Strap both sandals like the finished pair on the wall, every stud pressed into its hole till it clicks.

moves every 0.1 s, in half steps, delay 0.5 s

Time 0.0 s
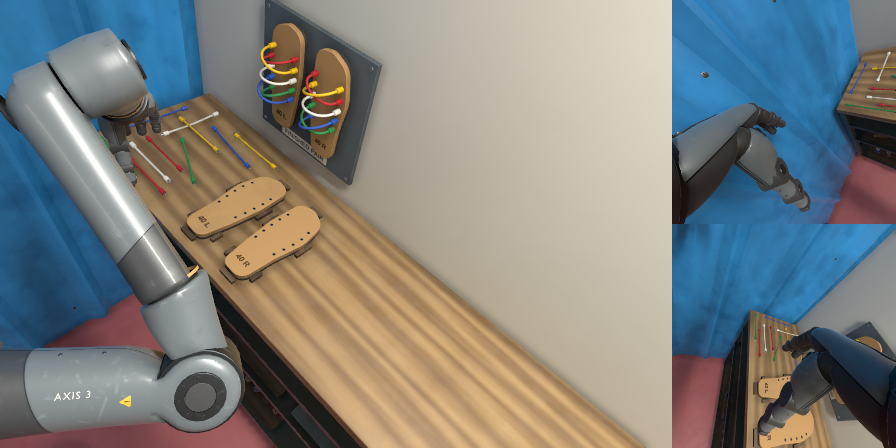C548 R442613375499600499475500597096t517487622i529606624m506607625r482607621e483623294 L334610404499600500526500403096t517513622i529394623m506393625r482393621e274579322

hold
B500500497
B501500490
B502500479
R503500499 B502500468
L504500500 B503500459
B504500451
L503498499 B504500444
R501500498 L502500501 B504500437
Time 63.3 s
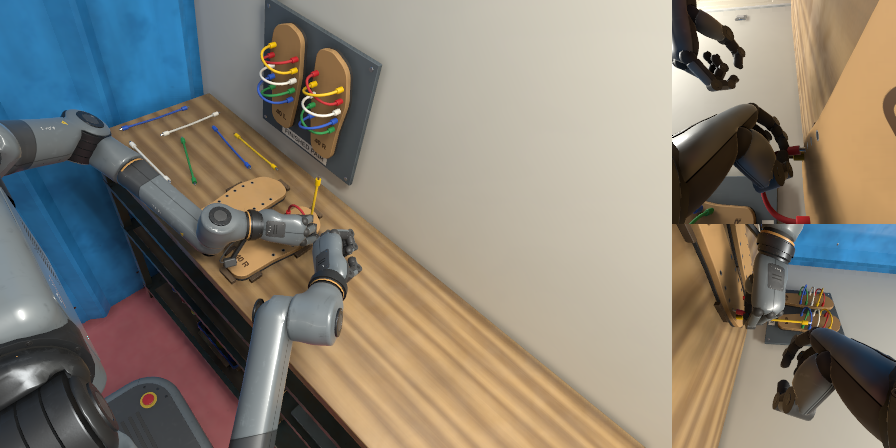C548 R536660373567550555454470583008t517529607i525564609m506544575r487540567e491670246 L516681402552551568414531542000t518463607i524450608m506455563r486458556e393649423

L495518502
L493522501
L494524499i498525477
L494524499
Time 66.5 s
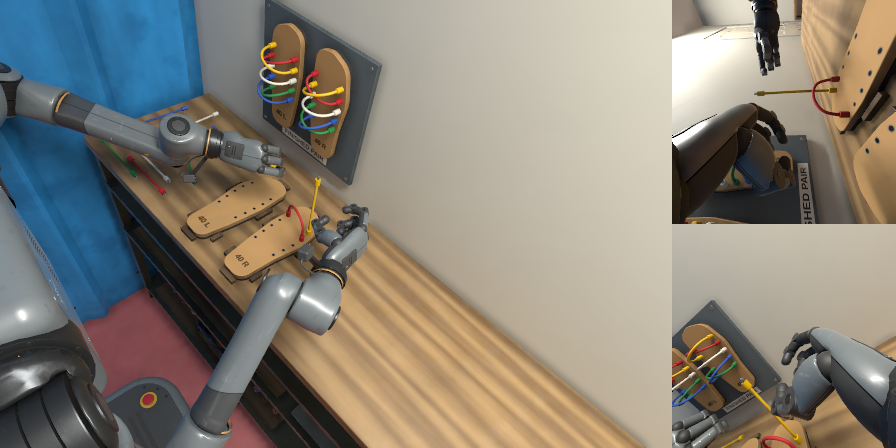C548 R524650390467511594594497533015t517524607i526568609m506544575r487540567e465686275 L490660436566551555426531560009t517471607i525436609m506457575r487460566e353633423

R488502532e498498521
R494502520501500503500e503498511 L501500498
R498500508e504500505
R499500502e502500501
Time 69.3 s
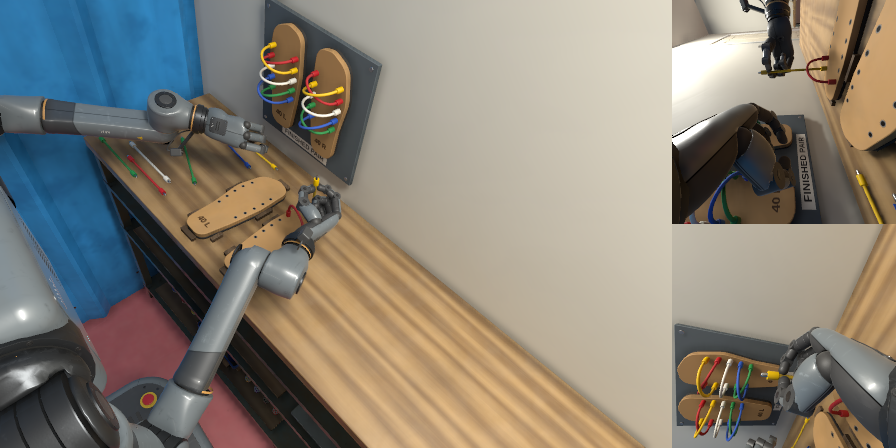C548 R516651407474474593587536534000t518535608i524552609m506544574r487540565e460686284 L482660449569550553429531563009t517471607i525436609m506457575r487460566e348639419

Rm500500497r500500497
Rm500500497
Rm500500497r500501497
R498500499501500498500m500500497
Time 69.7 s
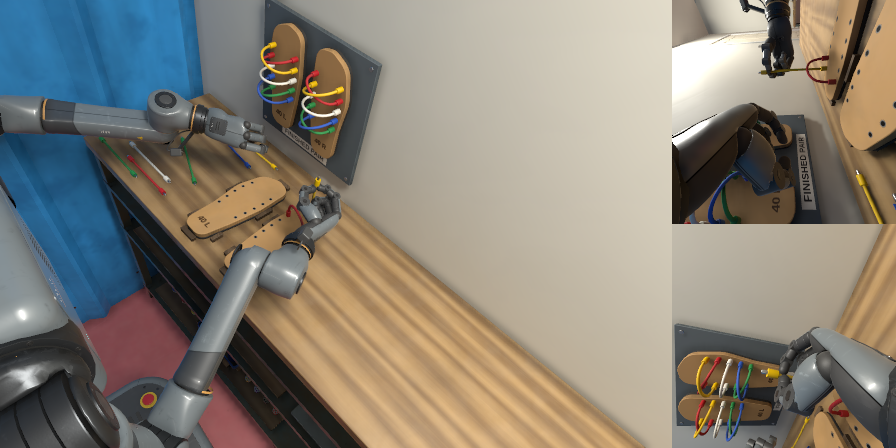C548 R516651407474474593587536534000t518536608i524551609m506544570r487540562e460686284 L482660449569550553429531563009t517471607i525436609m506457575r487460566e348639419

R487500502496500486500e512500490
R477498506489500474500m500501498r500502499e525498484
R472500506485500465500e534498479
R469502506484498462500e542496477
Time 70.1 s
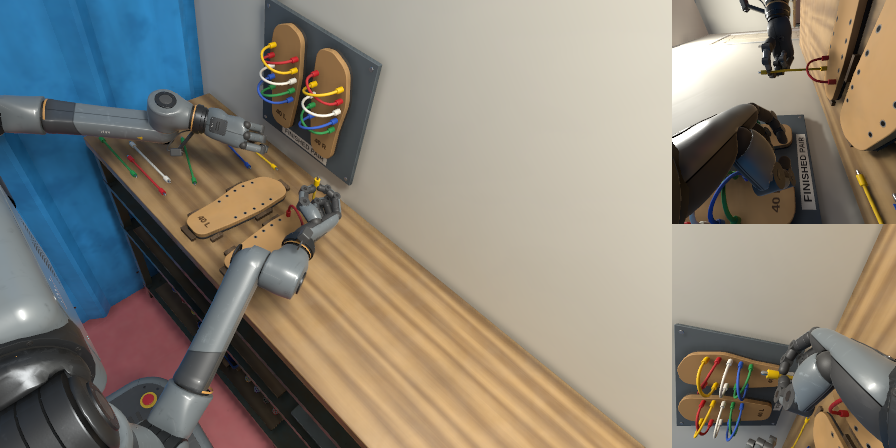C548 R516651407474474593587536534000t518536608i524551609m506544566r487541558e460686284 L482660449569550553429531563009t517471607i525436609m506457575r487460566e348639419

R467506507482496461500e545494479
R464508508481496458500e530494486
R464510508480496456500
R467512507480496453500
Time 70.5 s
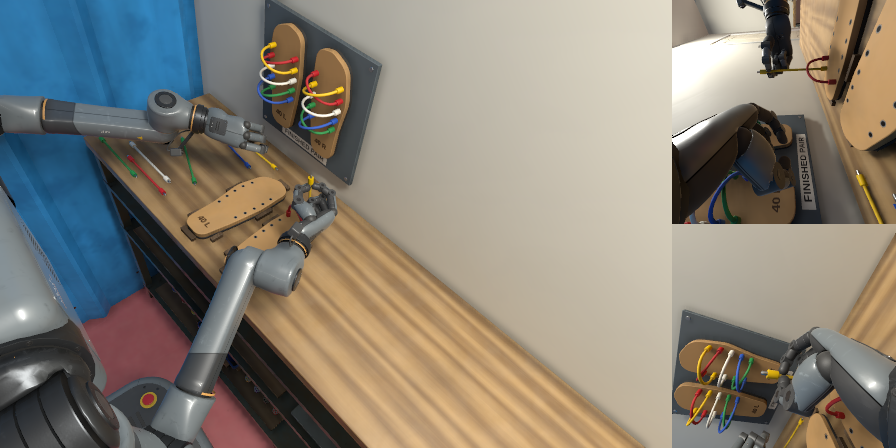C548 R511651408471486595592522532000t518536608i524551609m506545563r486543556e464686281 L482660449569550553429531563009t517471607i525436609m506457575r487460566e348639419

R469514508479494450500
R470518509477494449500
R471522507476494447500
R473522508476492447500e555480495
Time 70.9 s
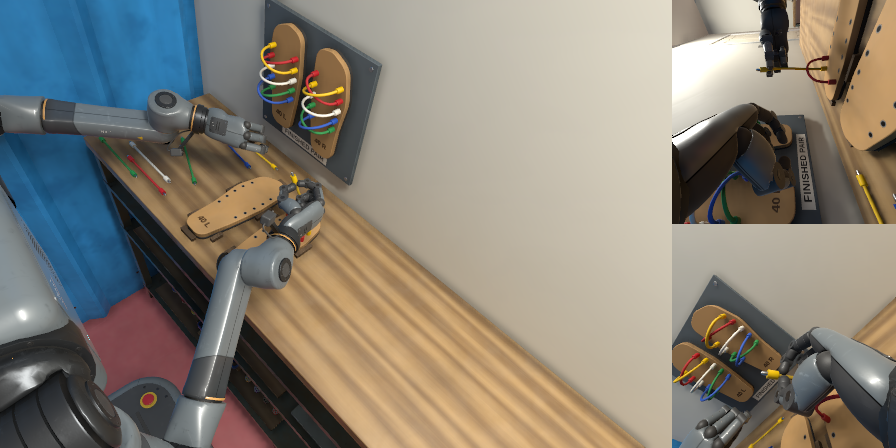C548 R504654410468510594594497533000t518536608i524551610m506545563r486543556e471685278 L483660449569550553429531563009t517471607i525436609m506457575r487460566e348639419

R477522508476490447500
R483524507476490447500t502517491i499485489
R487524507476490447500t502516491
R489524508475488444500t502515492i499486490
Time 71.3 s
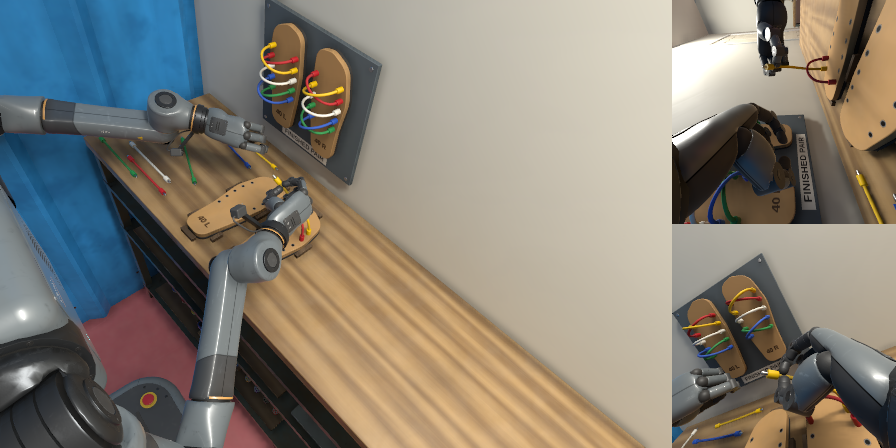C548 R497659412474538589586467540000t518536608i524551610m506545563r486543556e479682277 L483660449569550553429531563009t517471607i525436609m506457575r487460566e348639419

R494522508475488444500e561456512
R498522508476488447500e558454515
R501522507478486448500t502517491i499485489e552454516
R503520506478486448500t502515492i499486490
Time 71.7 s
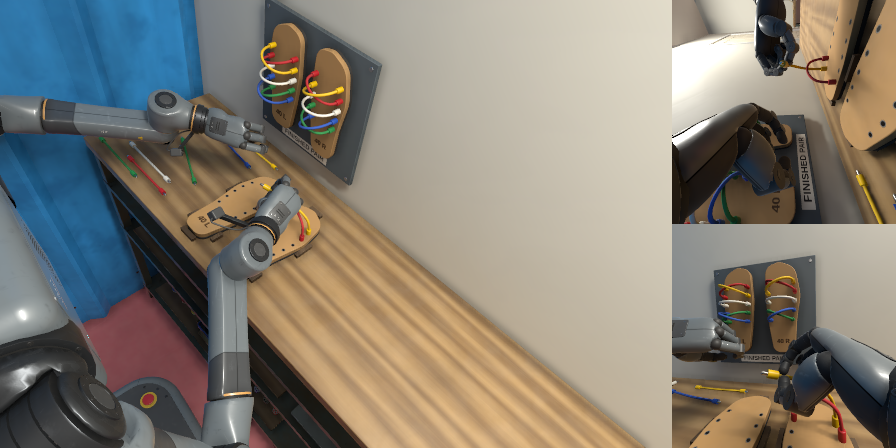C548 R493665413488561578563444553000t518536608i524551610m506545563r486543556e491677277 L483660449569550553429531563009t517471607i525436609m506457575r487460566e348639419

R507518508477486449500
R510516507479486450500t502517491i499485489
R511514506481486451500t502515492i499486490
R511512506480486453500
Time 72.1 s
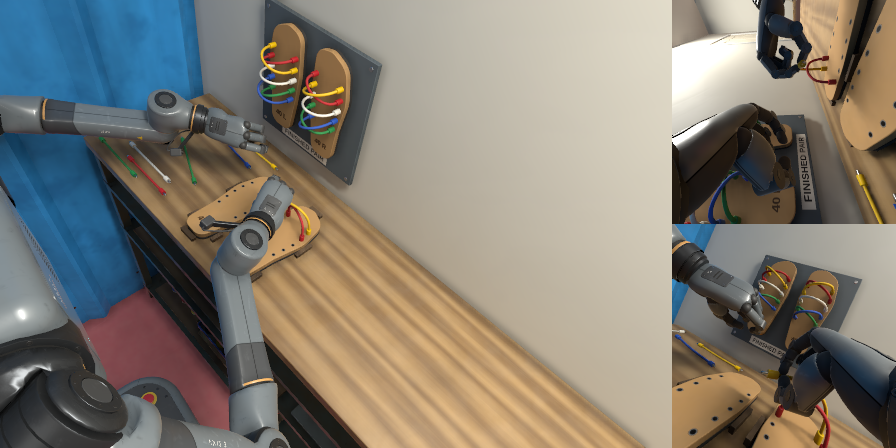C548 R493671414511574566531435569000t518536608i524551610m506545563r486543556e503667280 L482660449569550553429531563009t517471607i525436609m506457575r487460566e348639419

R512510507480486456500e533450524
R512508507483486459500
R512508507484486462500
R511508506483486464500
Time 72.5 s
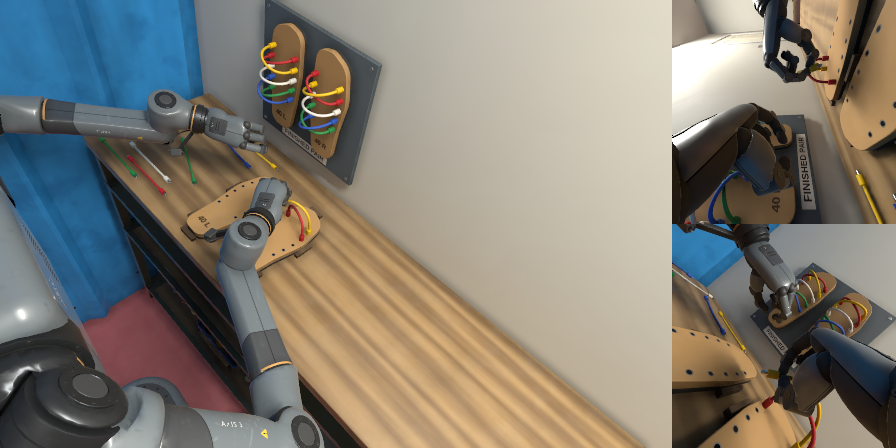C548 R496675416534575556498441581000t518536608i524551610m506545563r486543556e511658284 L482660449569550553429531563009t517471607i525436609m506457575r487460566e348639419

R511504506486488466500
R512502504488490471500
R506502501493494483500
R502500501
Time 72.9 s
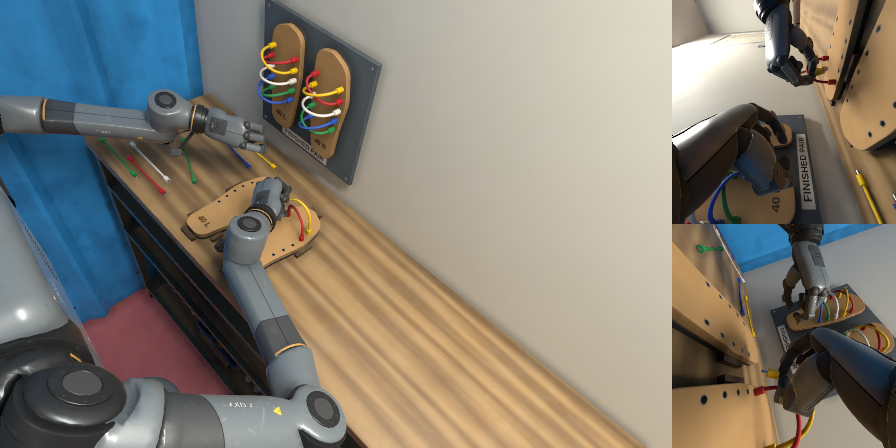C548 R499677417552568551472457586000t518536608i524551610m506545563r486543556e517649289 L482660449569550553429531563009t517471607i525436609m506457575r487460566e348639419

hold
hold
R498502499502498496500
R496504495507498490500
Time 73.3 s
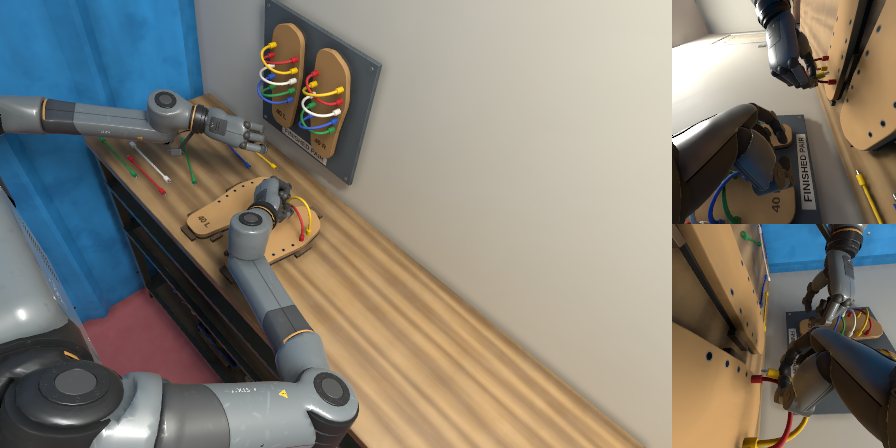C548 R502677418562560550458472586000t518536608i524551610m506545563r486543556e520643292 L482660449569550553429531563009t517471607i525436609m506457575r487460566e348639419

R496508495511500488500e492520494
R496510495511500488500
R497510496506500492500
R498510499502500496500
R500512500
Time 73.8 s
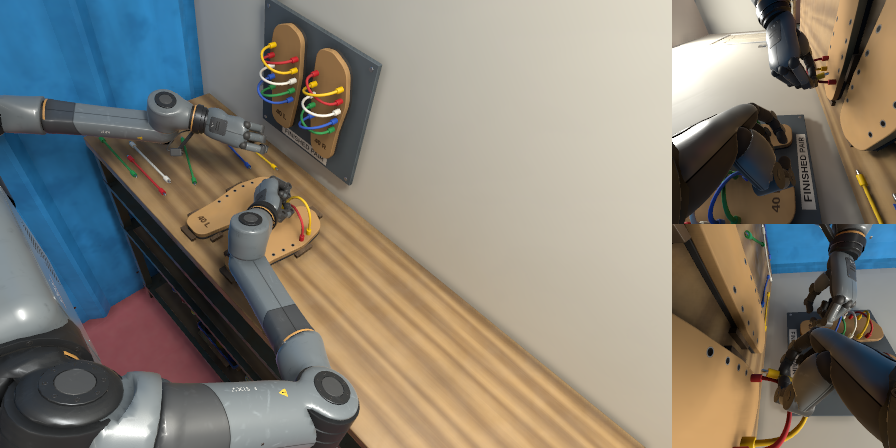C548 R501677418563558551457472586000t518536608i524551610m506545563r486543556e519645291 L482660449569550553429531563009t517471607i525436609m506457575r487460566e348639419

R500512500
R500508500
R500506500
R500506500
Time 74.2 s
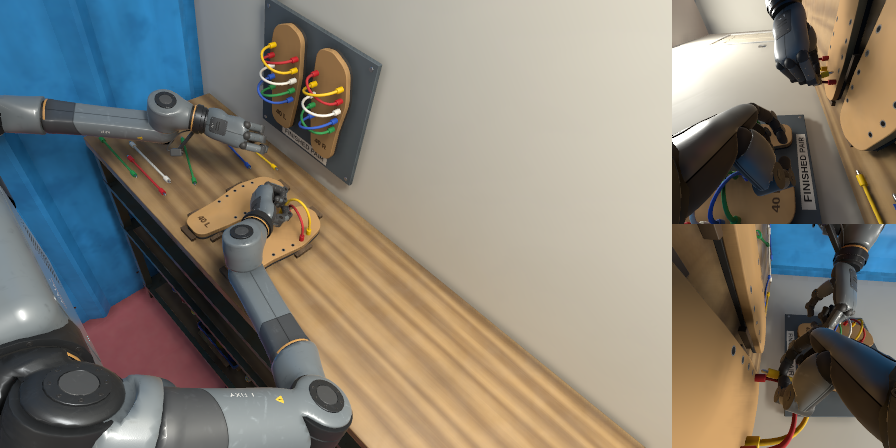C548 R501679417567550554455469584000t518536608i524551610m506545563r486543556e517648290 L482660449569550553429531563009t517471607i525436609m506457575r487460566e348639419

R501506498
R497508496498500504500t502517491i499485489
R494508494495500504500t503519489i499482487
R492508494495500504500t503522487i498480484
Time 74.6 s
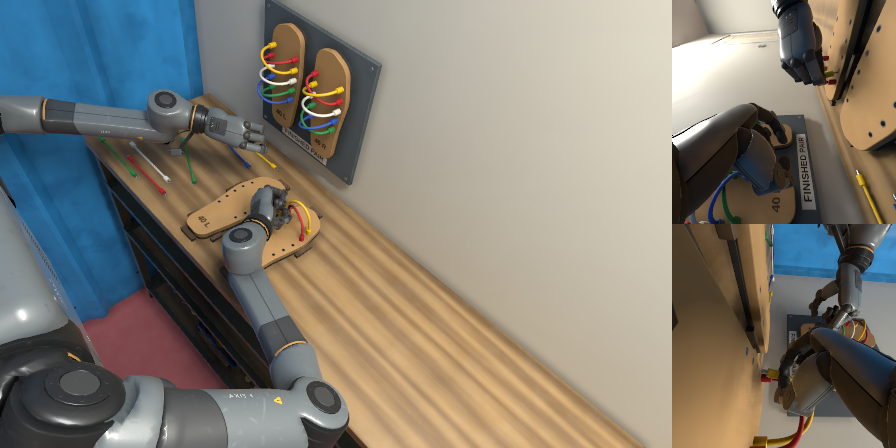C548 R501681417567550555455470584000t518536608i524551610m506545563r486543556e517649290 L482660449569550553429531563009t517471607i525436609m506457575r487460566e348639419

R492510494495500504500t504524484i499478481
R494510494495500504500t504527482i498476479
Rt505529480i498474476
R499508497499500502500
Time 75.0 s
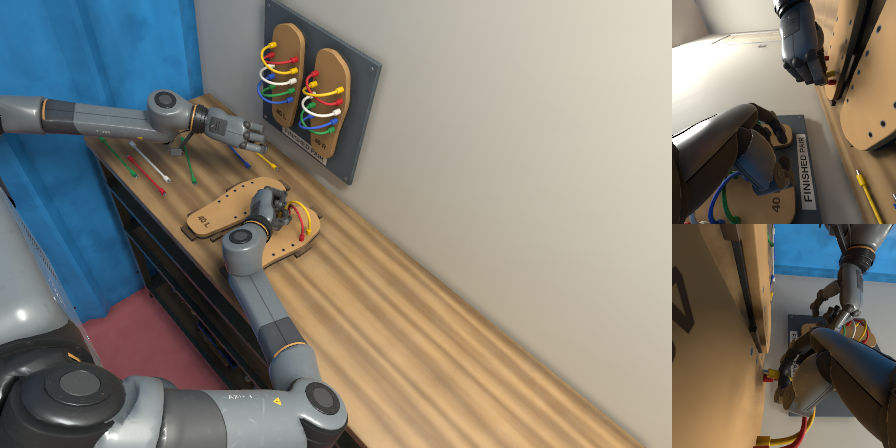C548 R500682417567551554455469584000t518536608i524551610m506545563r486543556e517649290 L482660449569550553429531563009t517471607i525436609m506457575r487460566e348639419

Rt505528479
hold
hold
R500512496
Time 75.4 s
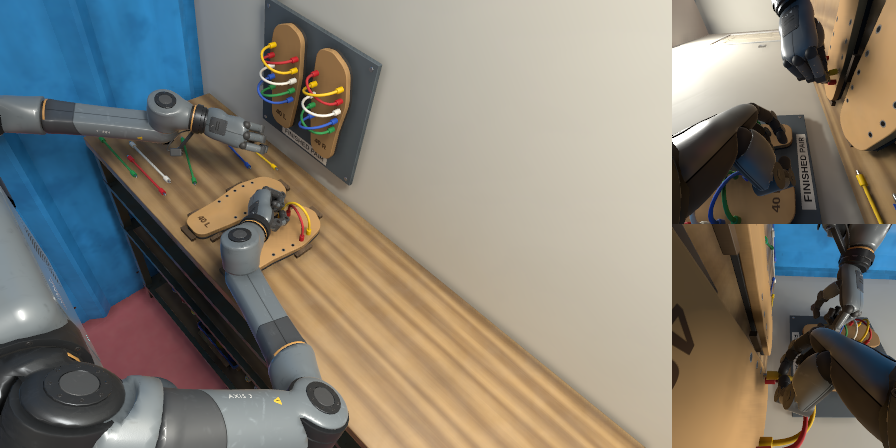C548 R499682416566554553456470585000t518537608i524551609m506545563r486543556e517649290 L482660449569550553429531563009t517471607i525436609m506457575r487460566e348639419

R499518493
R501520494t505528479
R502524496
Ri498473475
hold
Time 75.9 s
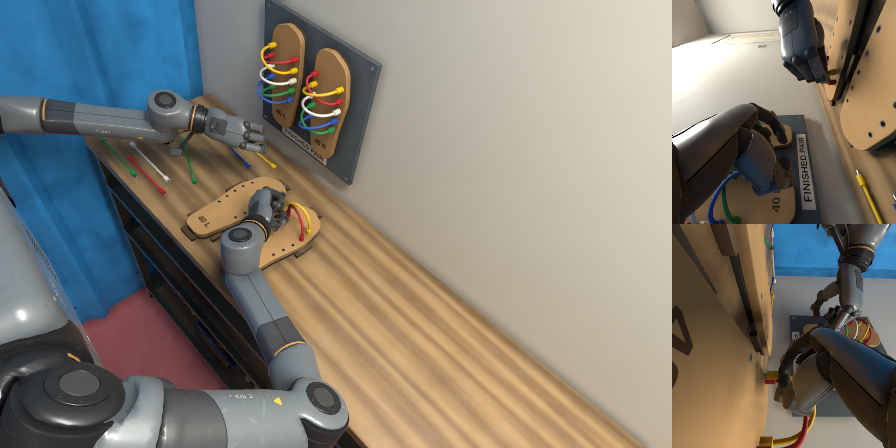C548 R499682416566554553456470585000t518537608i524552610m506545563r486543556e517649290 L482660449569550553429531563009t517471607i525436609m506457575r487460566e348639419

hold
R502510496t504525482i498476479m500500501r500500501 L502516492496490495500
R502502496t501513491i499489490m500499505r500498504 L499534481489476490500
R501500498t500498498i501505498m500499509r500497509 L488544471483460482500
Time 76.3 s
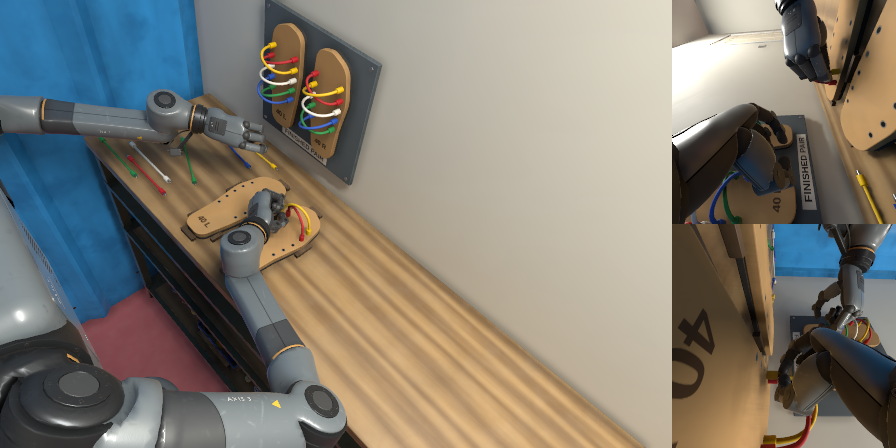C548 R499683416566553553456470584000t518537608i524552609m506545563r486543556e516650289 L482660449569550553429531563009t517471607i525436609m506457575r487460566e348639419

Rt499492499i501512499m500501508r500499507 L475546471477446474500
Rt499491500i501512500m500500506r500500506 L457534484472436472500
R498498499m500500504r500500503 L437520503468432470500
R494498494t500498501i500502501 L416512521468432472500e490574382
R488496489 L401510534466432475500e489546401
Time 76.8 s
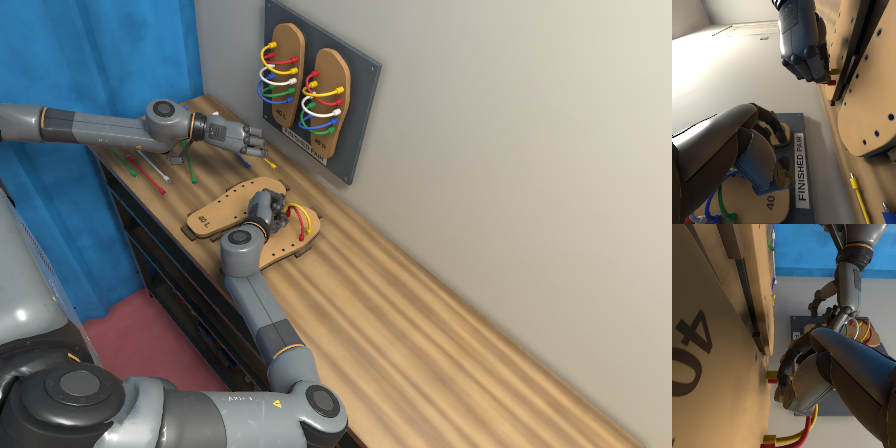C548 R499683415565554553456470585000t518537608i524553609m506544566r487542559e517649289 L482665447564549558424538552009t517471607i525436609m506457575r487460566e346649413

R476490481 L391512540462434478500e489530417
R470480471 L382516539457436479500e491520427
R486456470501500498500e516476483 L378524535453440482500e489510440
R511436474e525458479 L378532526448444484500
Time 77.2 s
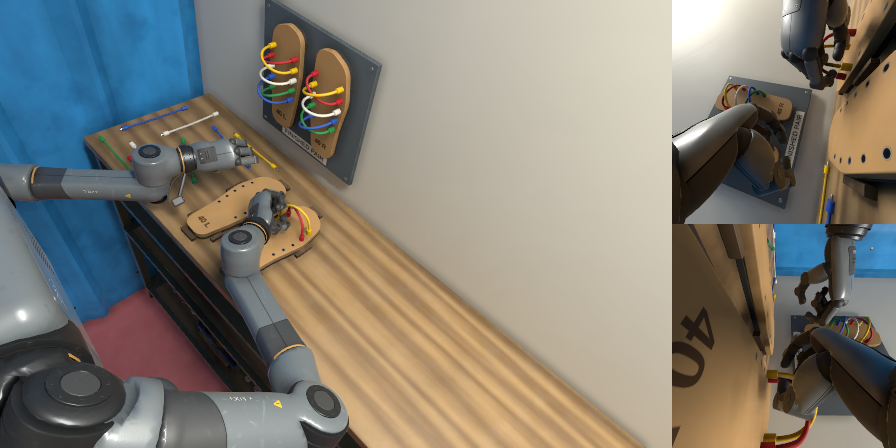C548 R499683415565554553456470585009t517528607i526565608m506544574r487541566e517649289 L470672445544553573421562502009t517471607i525436609m506457575r487460566e344670388

R544424485501498498500e528446472 L387536513439454486500
R574424494502498496500e529440466 L404536497433464485500
R592442501e522448467 L432528475429480485500
R596462506504500497500e513464471 L463518455427498484500
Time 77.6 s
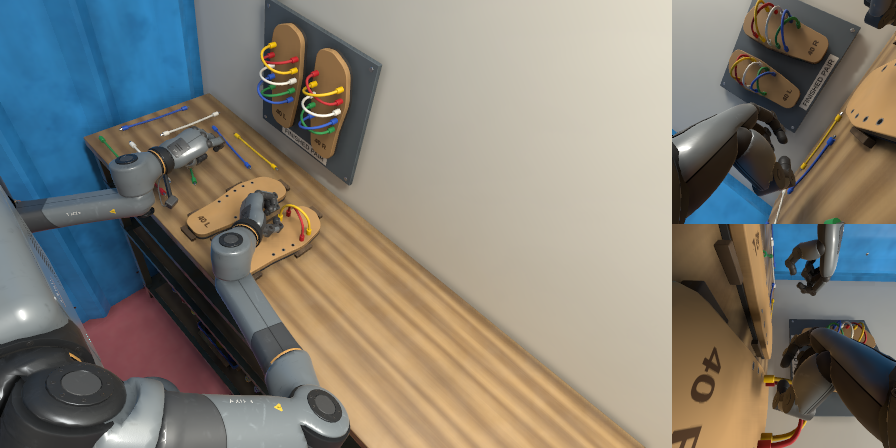C548 R494680410565554553456470585008t517529608i525564609m506544575r487540567e519647286 L445675454519570569445565448009t517471607i525436609m506457575r487460566e341674372

R579480505 L492504437431514484500
R553496503501498498500 L512494430441524487500
R526502502 L519500442458524489500
L515514463474518493500
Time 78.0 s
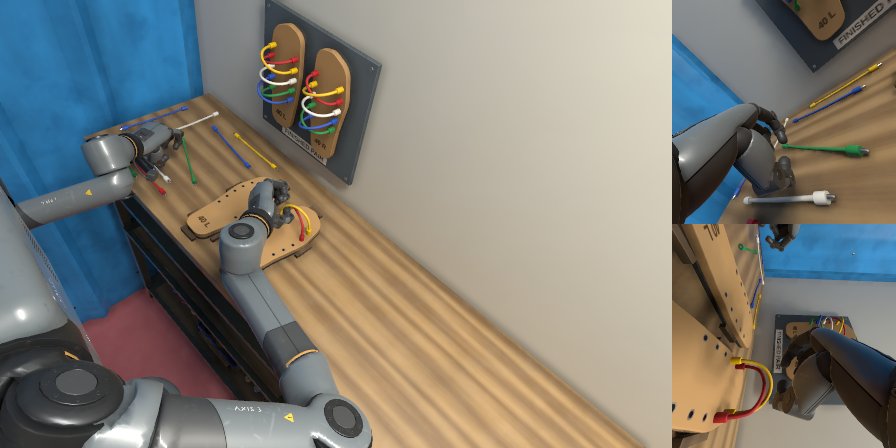C548 R506664407566552554454470584008t517529608i525564609m506544575r487540567e524635279 L421684454512593534473536411009t517471607i525436609m506457575r487460566e337673366

L509522482488510496500
L503522495496502498500
hold
L499504502
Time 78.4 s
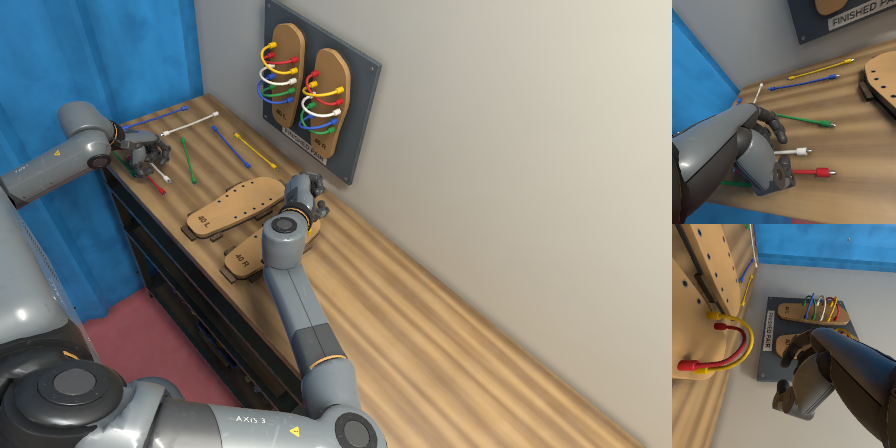C548 R521660408566551555453470583008t517529608i525564609m506544575r487540567e525632276 L420685439523596486464495407009t517471607i525436609m506457575r487460566e336672368

hold
hold
L500500500
L499502497
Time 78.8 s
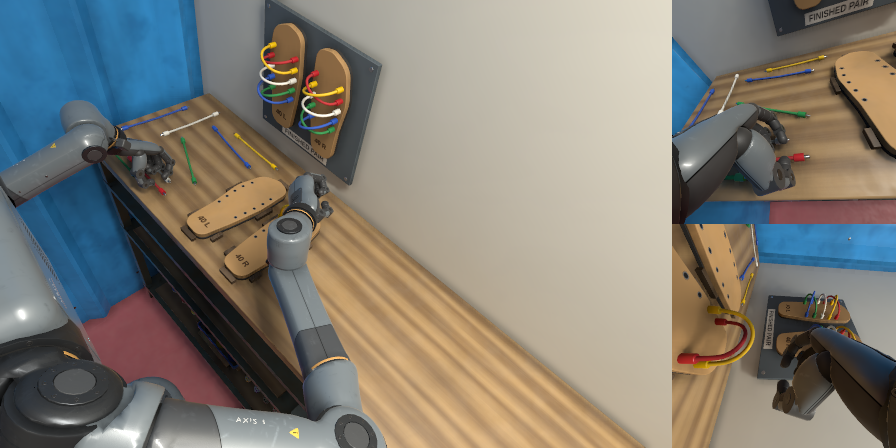C548 R521660409566551556453470583008t517529608i525564609m506544575r487540567e525633276 L422689435524594476459488410009t517471607i525436609m506457575r487460566e336672367

L498506495
L498510495
L499510497498502499500
L500512500
L500512500500500500500
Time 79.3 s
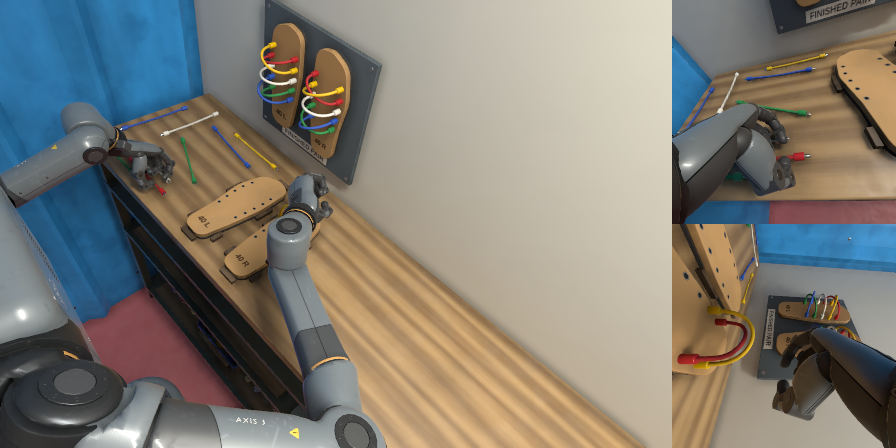C548 R521661409566551556453470583008t517529608i525564609m506544575r487540567e525633276 L422690435524594476459488410009t517471607i525436609m506457575r487460566e336672367

L498498499
L498498499
hold
hold
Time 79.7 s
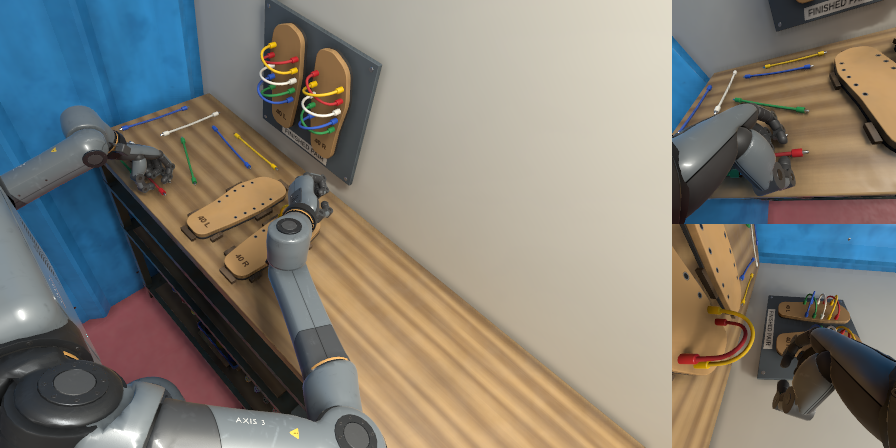C548 R521660408566551556453470583008t517529608i525564609m506544575r487540567e525633276 L422691434525594476458488410008t517471607i525437609m506457575r487460566e336672366

hold
hold
hold
L499490502
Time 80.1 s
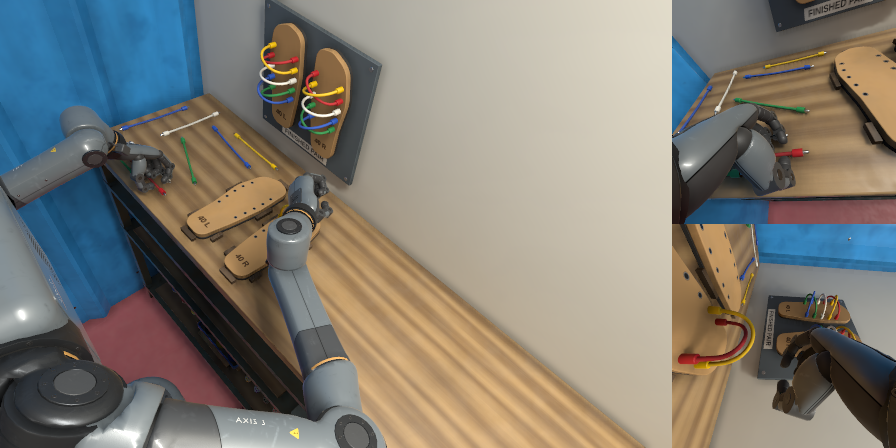C548 R521661409566551555453470583008t517529608i525564609m506544575r487540567e525633276 L421691434524594476458488410009t517471607i525436609m506457575r487460566e336672366

L497476505
L499458522
L505448541
L528454562
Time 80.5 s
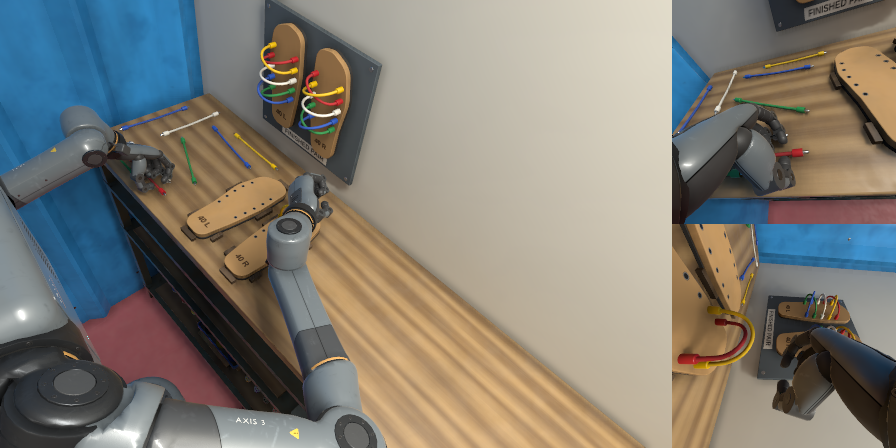C548 R521661409566551556453470583008t517529608i525564609m506544575r487540567e525633276 L421691434524594476458488410009t517471607i525436609m506457575r487460566e336672366

L555466576
L578480580
L593492576
L601500569
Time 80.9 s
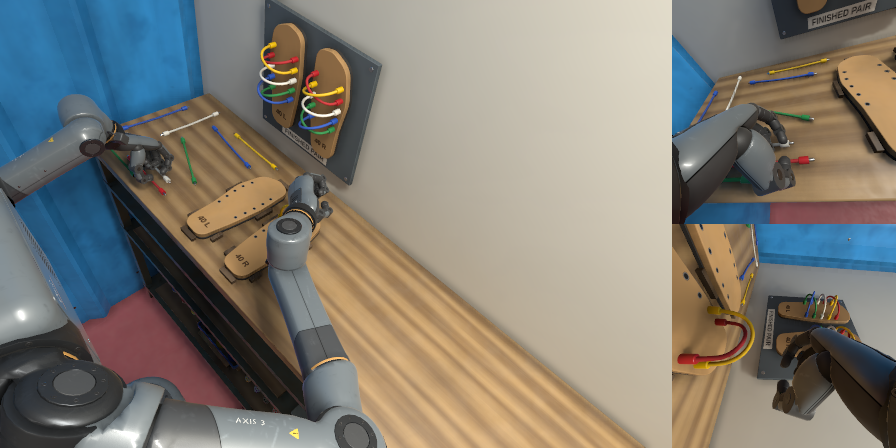C548 R521660408566551556453470583008t517529608i525564609m506544575r487540567e525633276 L421683439524594476458488410009t517471607i525436609m506457575r487460566e338672373

L605506567
L606510565
L606514561
L604518555
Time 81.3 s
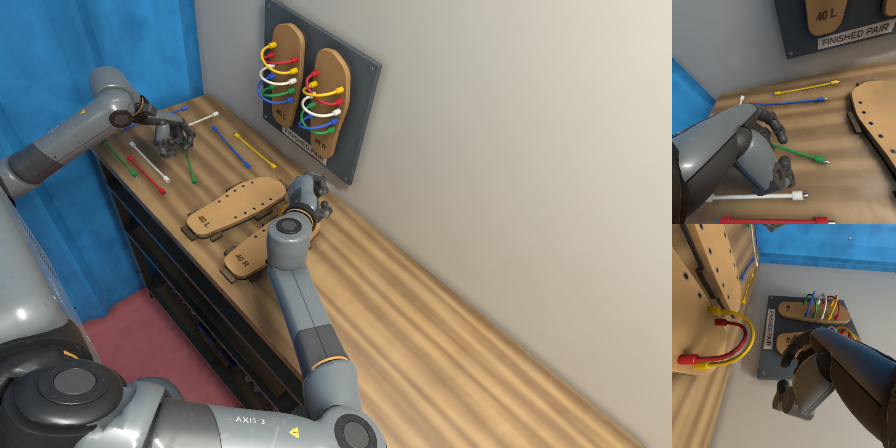C548 R521661409566551555453470583008t517529608i525564609m506544575r487540567e525633276 L437678456524594475458487410009t517471607i525436609m506457575r487460566e352670395

L595522550
L571530537
L545538522
L522536509
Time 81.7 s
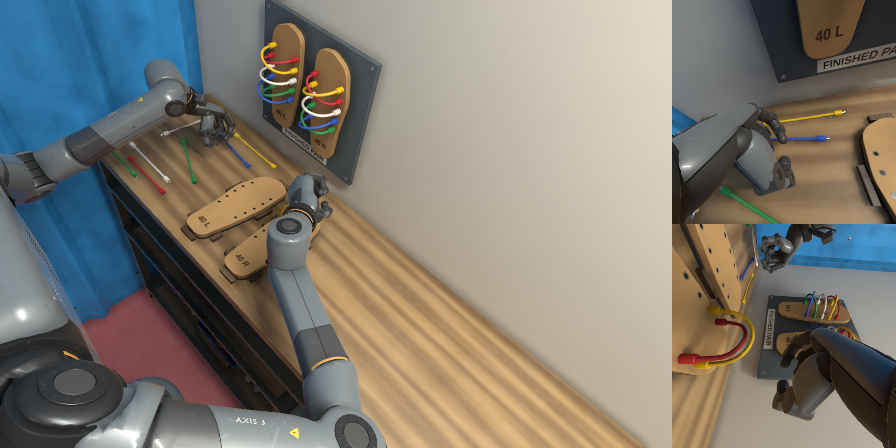C548 R521661409566551555453470583008t517529608i525564609m506544575r487540567e525633276 L460680471524594475458487410009t517471607i525436609m506457575r487460566e371666409

L506528501
L500518500
hold
hold
